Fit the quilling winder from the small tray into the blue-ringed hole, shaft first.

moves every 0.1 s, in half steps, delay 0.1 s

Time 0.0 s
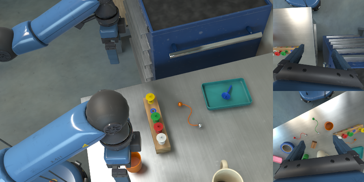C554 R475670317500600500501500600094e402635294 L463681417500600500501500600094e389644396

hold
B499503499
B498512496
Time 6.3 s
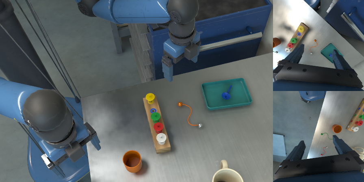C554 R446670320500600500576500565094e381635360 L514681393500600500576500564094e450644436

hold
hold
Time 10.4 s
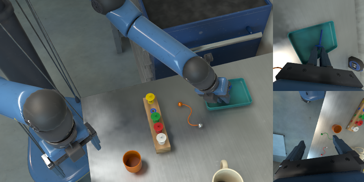C554 R446670320500600500576500565094e381635360 L551718387548587512583459463014e465632423

L500502500
hold
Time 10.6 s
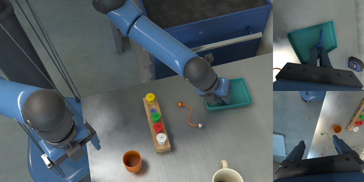C554 R446670320500600500576500565094e381635360 L551718387548587512583459463014e466632423

hold
hold
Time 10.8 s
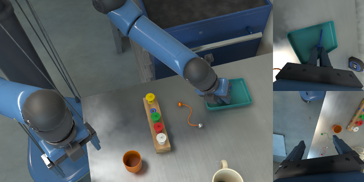C554 R446670320500600500576500565094e381635360 L551718387548587512583459463005e465632423

hold
hold
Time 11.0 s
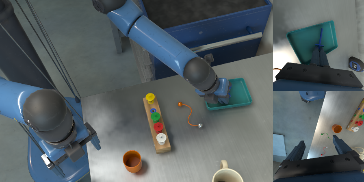C554 R446670320500600500576500565094e381635360 L551718387548587512583459463005e465632423

hold
L498480499
L496456499
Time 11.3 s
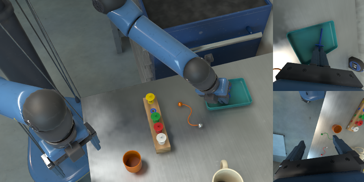C554 R446670320500600500576500565094e381635360 L551717387548587512583459463005e464633424

L486436499494504508500
L474426496487508515500
